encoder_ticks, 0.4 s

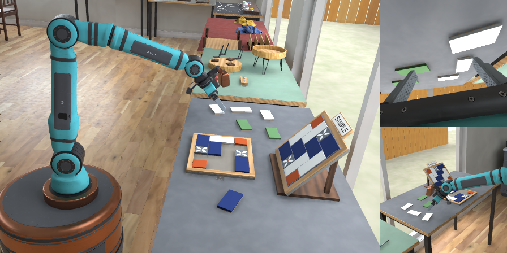R joints -12 -1 110 3 34 -5, 747 149 68, 58 15 -80, -26 97 -1, 110. Camera 684 -1447 710, -4 90 -44, 100 7 6
1915,2034,3303,2082,2432,1988,110

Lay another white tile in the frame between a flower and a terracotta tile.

1847,2053,3308,2065,2409,2020,110
